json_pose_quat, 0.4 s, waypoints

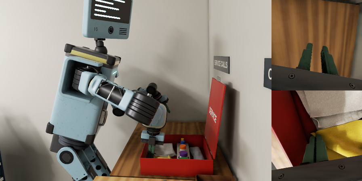R 317 -174 790, -13 3 -99, 98 -17 -14, 2. L 466 319 877, 49 7 -87, 81 -40 43, 20. Base. Camera 285 -1179 1285, -2 99 -16, 100 1 -6
{"right": {"position": [0.317, -0.174, 0.790], "rotation": [0.055, -0.762, -0.644, 0.042], "gripper": 0.002}, "left": {"position": [0.466, 0.319, 0.877], "rotation": [0.110, 0.803, 0.537, 0.232], "gripper": 0.020}, "base": [0.000, 0.000, 0.000]}

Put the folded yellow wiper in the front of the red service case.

{"right": {"position": [0.320, -0.166, 0.791], "gripper": 0.000}}
